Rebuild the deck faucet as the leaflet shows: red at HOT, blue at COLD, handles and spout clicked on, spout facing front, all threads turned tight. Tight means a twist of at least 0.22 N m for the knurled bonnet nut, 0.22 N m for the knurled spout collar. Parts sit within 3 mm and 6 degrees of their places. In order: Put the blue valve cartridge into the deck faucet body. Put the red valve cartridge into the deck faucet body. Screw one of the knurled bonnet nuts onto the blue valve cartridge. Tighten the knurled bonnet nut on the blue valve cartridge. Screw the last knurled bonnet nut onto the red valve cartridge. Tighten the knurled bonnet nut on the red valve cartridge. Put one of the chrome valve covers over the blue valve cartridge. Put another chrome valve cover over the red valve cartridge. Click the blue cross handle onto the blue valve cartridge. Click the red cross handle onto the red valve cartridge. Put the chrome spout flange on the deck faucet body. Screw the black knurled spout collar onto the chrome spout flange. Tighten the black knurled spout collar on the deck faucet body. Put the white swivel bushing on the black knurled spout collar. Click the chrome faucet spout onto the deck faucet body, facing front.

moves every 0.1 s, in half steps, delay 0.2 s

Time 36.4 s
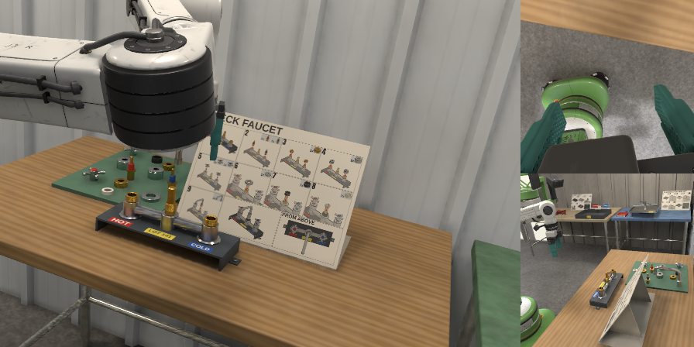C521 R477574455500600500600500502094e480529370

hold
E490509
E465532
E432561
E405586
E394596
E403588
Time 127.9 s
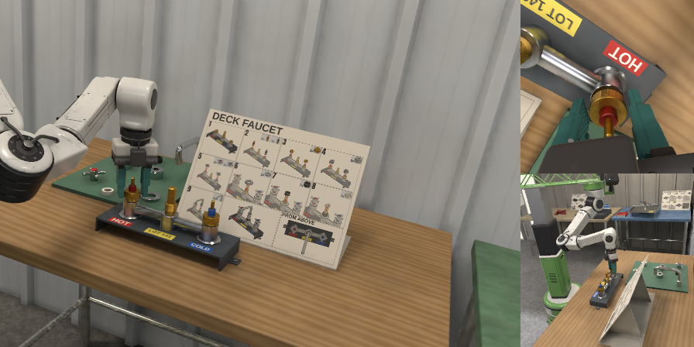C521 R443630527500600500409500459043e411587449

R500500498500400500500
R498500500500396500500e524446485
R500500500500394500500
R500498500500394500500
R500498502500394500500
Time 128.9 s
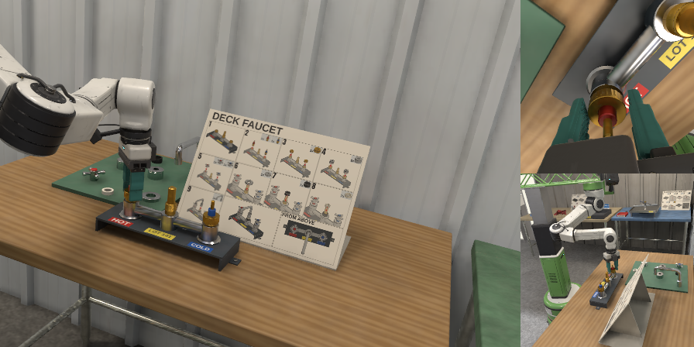C521 R443630527501600500555499417043e421564444

R500498500502396500500
R500500500500396500500
R500500500500394500500
R500498500500394500500e515452507
R500498500500394500500
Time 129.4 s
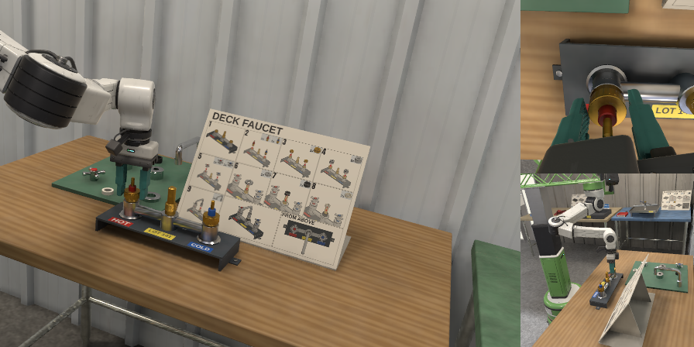C521 R443630527500600500600500498043e425553445

R500500500500396500500
R500500500500396500500
R500498500500394500500
R500498500500394500500
R500500500500394500500
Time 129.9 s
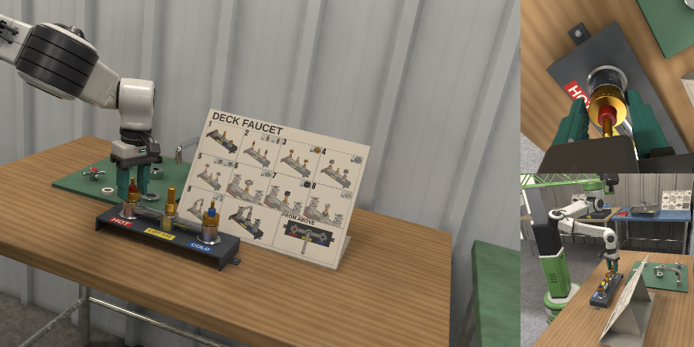C521 R443630527500600500559500581043e429542448

R500500500500396500500e511458517
R500500500500396500500
R498498500500394500500
R500498500500402500500
R500498500500438500500
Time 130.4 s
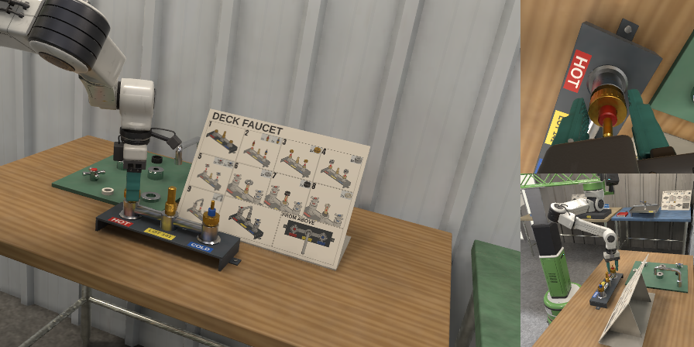C521 R443630527500600500467500594043e432531452

R500500500500476500500
hold
R500500500500500500460
R500500500500502500460
R500498500500500500460
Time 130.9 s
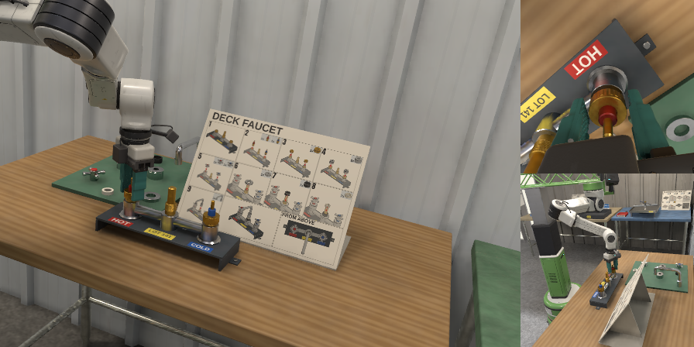C521 R443630527500600500434500575043e433527454

R500498500500500500460
R500498500500500500490
R500498500502500500490
R500498500502500500490
hold
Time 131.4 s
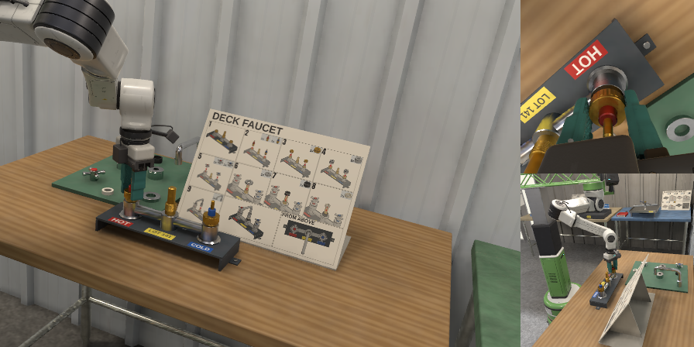C521 R443630527500600500435500576036e433527454

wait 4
R500498500500546500500
R500498500500592500500
R500498500500614500500
R500498500500614500500
R500498500500614500500
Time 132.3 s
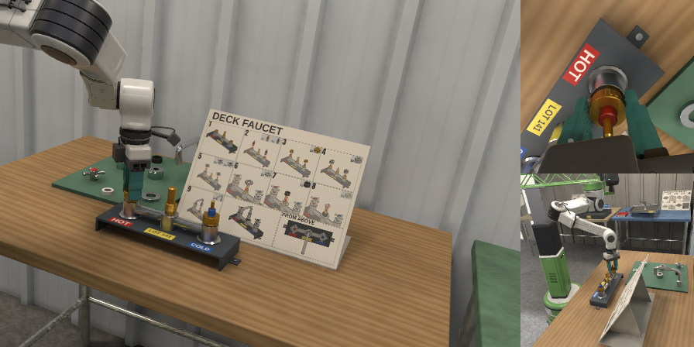C521 R443630527500600500462500592036e432530452

R500498500502614500500
R500498500502614500500e488538487
R500498498500614500500
R500498498500614500500
R500498498500614500500
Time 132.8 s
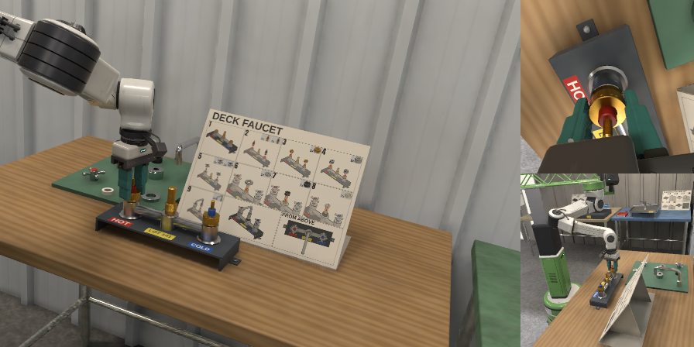C521 R443630527500600500561500580036e429541448

R500498498500614500500
R500498498500614500500
R500498498500614500500e485542493
R500498498500614500500
R500498498500614500500
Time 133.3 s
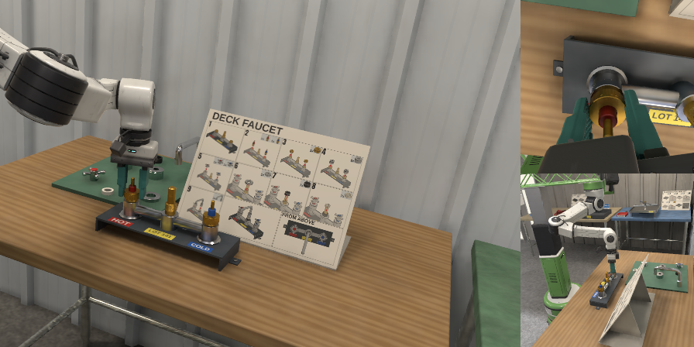C521 R443630527500600500599500488036e425553445

R500498498500616500500
R500498498500616500500e482546500
R500498498500614500500
R500498498500614500500
R500498498500614500500
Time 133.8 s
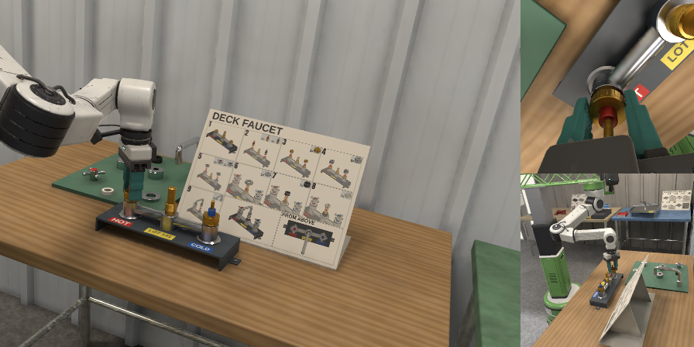C521 R443630527500600500539500408036e421566444

R500498498500614500500e480548508
R500498498500614500500
R500498500500614500500
R500498500500606500510e476550517
R500498498500568500507
